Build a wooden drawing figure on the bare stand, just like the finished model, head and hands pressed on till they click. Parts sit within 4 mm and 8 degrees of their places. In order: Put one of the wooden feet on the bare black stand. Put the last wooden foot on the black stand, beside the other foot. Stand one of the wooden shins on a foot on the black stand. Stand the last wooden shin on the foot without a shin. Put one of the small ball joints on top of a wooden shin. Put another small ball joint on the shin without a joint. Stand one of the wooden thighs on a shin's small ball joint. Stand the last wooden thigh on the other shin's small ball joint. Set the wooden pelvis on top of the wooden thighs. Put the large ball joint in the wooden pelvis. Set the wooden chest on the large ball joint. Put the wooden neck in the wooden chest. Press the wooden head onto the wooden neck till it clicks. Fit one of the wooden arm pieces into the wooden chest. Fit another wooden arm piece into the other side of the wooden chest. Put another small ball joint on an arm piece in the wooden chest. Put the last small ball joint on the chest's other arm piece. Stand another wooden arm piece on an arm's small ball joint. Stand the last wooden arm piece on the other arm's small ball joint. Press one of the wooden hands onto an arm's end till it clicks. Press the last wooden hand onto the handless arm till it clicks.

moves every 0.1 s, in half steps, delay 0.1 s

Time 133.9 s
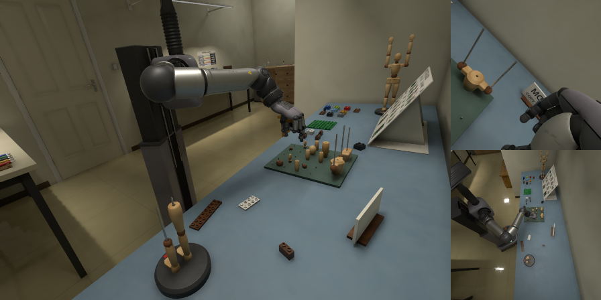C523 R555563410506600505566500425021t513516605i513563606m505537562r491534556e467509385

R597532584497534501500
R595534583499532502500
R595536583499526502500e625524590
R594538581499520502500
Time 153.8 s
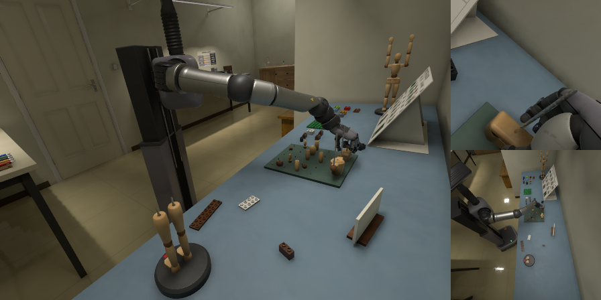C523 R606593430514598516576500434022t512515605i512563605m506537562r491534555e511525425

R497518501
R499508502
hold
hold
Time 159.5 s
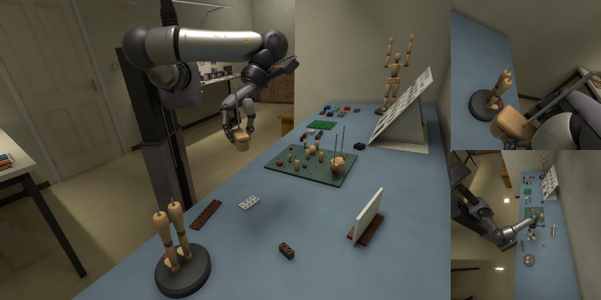C523 R498537352498598479400497495012t513523604i513556605m506538552r491536547e453487387

R401468430498568504500e490464513
R403478431498566504500e503470512
R406496434499564502500e516480509
R411516439499560502500e526496505
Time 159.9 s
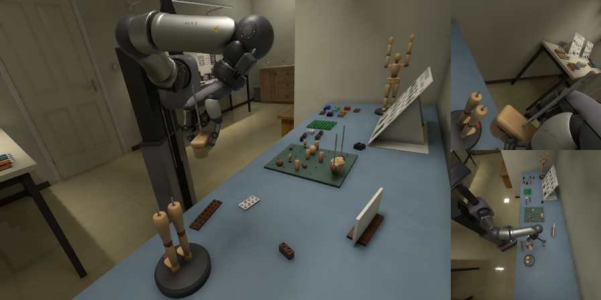C523 R482534341490598482405496531012t513523604i513556605m506538552r491536547e453482389

R423538446499552502500e534516497
R434554455497544501500e534532491
R449556467497532501500e530534491
R462548477497524501500t500511498i502488497e525536491
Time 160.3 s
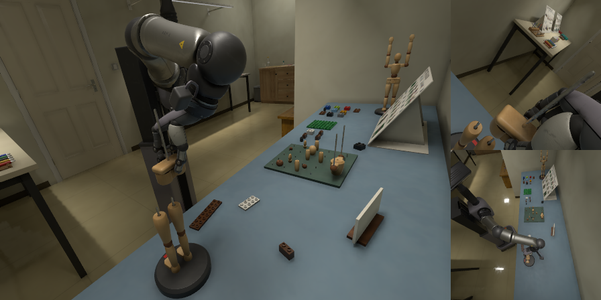C523 R469543332485598485418496558012t513523604i513556605m506538552r491536547e459486388

R479532489e518526493
R489520495500506500500e512518497
R496510500500502500500e508506501
Re504504500
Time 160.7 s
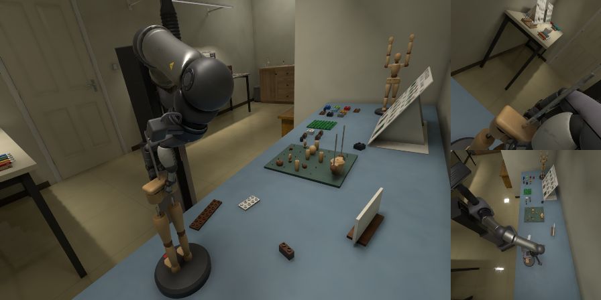C523 R467548330483598486422496563012t512523605i513556605m506538552r491536547e461489387

hold
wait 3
R500498504
R502498505
hold
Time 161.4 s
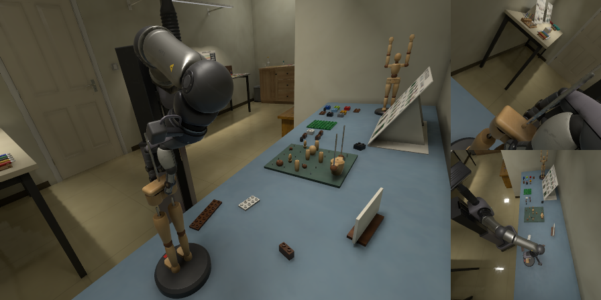C523 R467548330483598486422496563012t512523605i513556605m506538552r491536547e461489387

hold
hold
R498502504494502498500
R497506503491506496500
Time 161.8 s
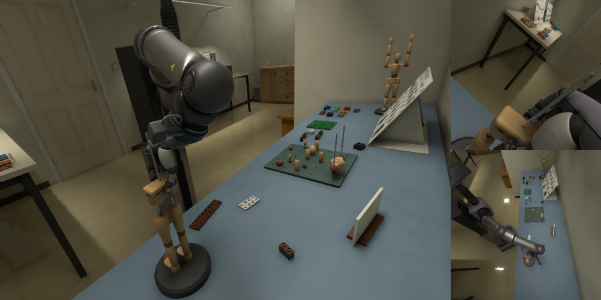C523 R467549330484598485422497563012t512523605i513556605m506538552r491536547e461489387

R497512503489508495500e497490503
R497514503491508496500t502511497e501492503
R497512501e506496502
R499510502496502498500e509500499
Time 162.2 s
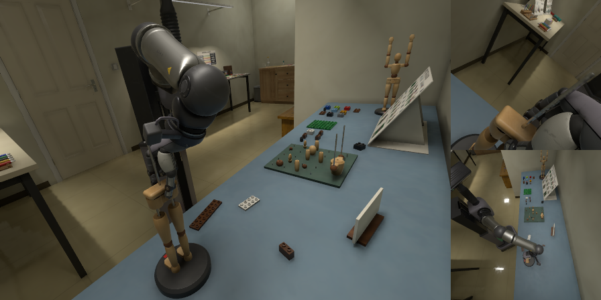C523 R466551330485597480425502566012t512523605i513556605m506538552r491536547e460487388

R499508502e511502500
R499506502e510502502
hold
hold
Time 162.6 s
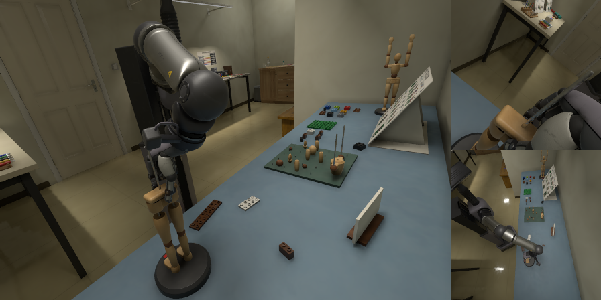C523 R466553330486597480425503566012t513523605i513556605m506538552r491536547e462487388

hold
R498500504
R499504502e508502501
R499510502e513506499
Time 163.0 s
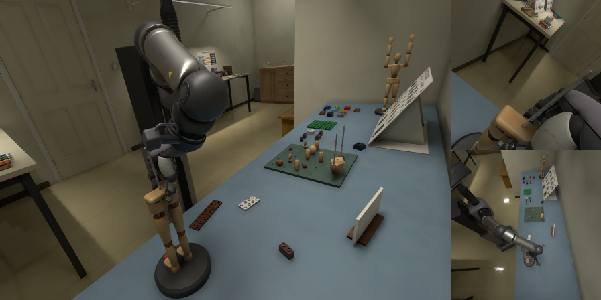C523 R466553330486597479425503566012t513523605i513556605m506538552r491536547e462487388

R501514503e515508500
R501514503e511508500
Re512506498
R499502502
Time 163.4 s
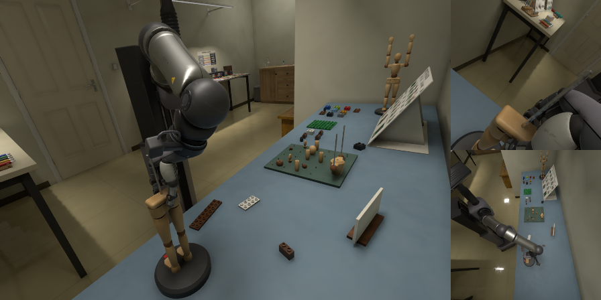C523 R466556330486597480425503566012t513523605i513556605m506538552r491536547e464488388

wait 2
Rt501508498i501491498
Rt500503499i500497499
Rt500499500i500501500
Rt500498500i500502500
Rt500497500i500503500
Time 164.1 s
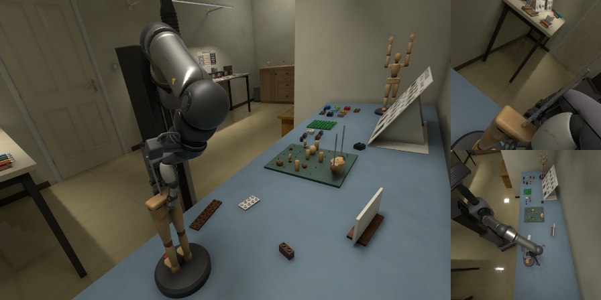C523 R466556330486597479425503566014t512521605i513558606m506538552r491536547e465488388

Rt500496500i500504500
Rt500494500i500505500m500499504r500499504
Rt500496500m500498506r500498505
Rm500498506r500498506
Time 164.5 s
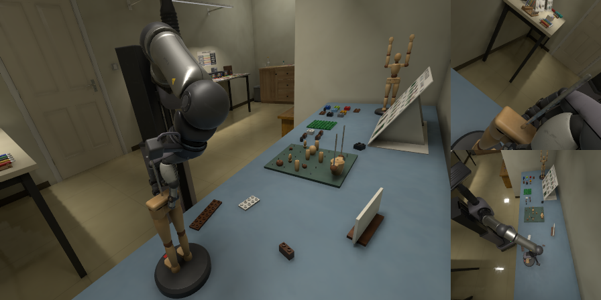C523 R466556330486597479425503566020t512517605i513562606m506537554r491535548e465488388

Rm499500505r500499505
R500498504m499501504r500500504
R502494505
R504490506m500500502e509494504
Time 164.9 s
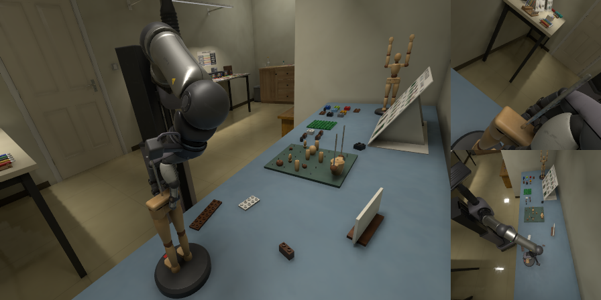C523 R466556330486597479425503566022t512515604i513564606m505537561r491534555e465487388

R510480513500498500500e518482510
R516470520500494500500e525468517
R530456532500488500500e526448531
R542448544500480500500e534436543
